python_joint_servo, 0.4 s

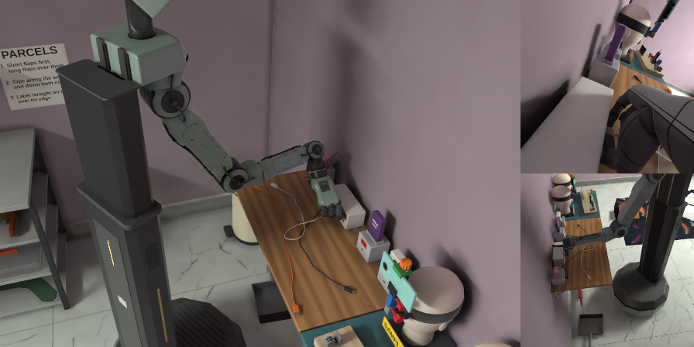R joints 18 23 71 -40 -96 110, 571 -308 19, 16 -15 -98, -60 -80 3, 4, tips 19 40 128, 25 73 132, 8 54 76, -14 52 68. Torso joints 672. Base. Camera -644 -1002 1244, 60 53 -60, 67 -74 2
arm.servo_j([0.308, 0.408, 1.235, -0.703, -1.667, 1.912])
arm.gripper.move(0.004)
arm.move_thumb(0.019, 0.040, 0.128)
arm.move_index(0.025, 0.073, 0.132)
arm.move_middle(0.008, 0.054, 0.076)
arm.move_ring(-0.014, 0.052, 0.068)
torso.move(0.672)
base.move(0.000, 0.000, 0.000)

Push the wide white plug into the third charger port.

arm.servo_j([0.308, 0.407, 1.237, -0.703, -1.667, 1.913])
arm.gripper.move(0.011)
arm.move_thumb(0.019, 0.035, 0.129)
arm.move_index(0.024, 0.077, 0.132)
arm.move_middle(0.008, 0.053, 0.076)
